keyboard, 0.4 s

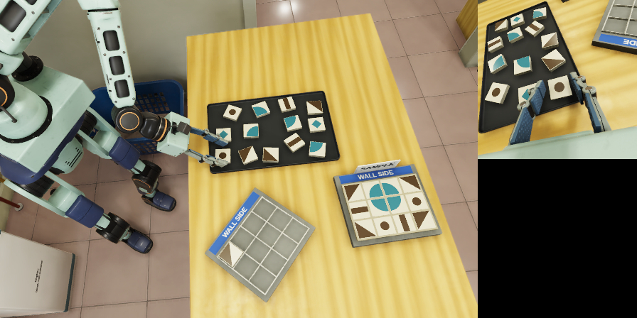R -129 841 433, 71 71 -1, -1 0 -100, 55. Base. Camera 880, -8 90 44, 100 9 0

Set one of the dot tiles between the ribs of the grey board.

> f3
